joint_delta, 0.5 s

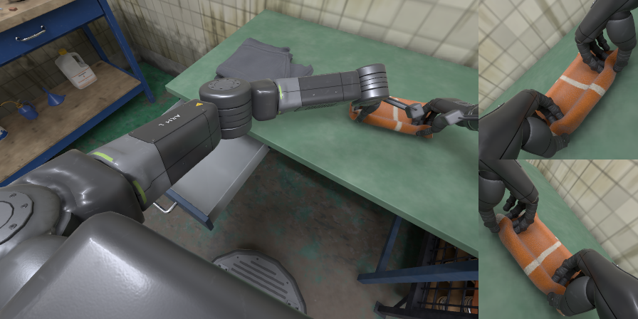R joints 97 42 -114 71 93 -25 9, 665 -252 843, 12 5 -99, 91 39 13, 15, tips 16 32 125, 21 62 126, 5 63 126, -12 57 122, -28 59 110. L joints 77 -2 -79 54 38 -55 48, 655 -101 842, 13 -4 -99, -95 29 -14, 22, tips 16 -31 125, 22 -69 126, 4 -67 126, -13 -57 122, -28 -57 109. Torso joints 250. Base. Head 26 54. Camera 95 30 1324, 46 25 -85, 43 -90 -4

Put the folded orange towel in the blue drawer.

R497499498496502495497485t499507499i500499499m499498499r500495500l500492499 L499500500495504497497482t499491500i500501500m500501500r501505500l500508500 B500500500
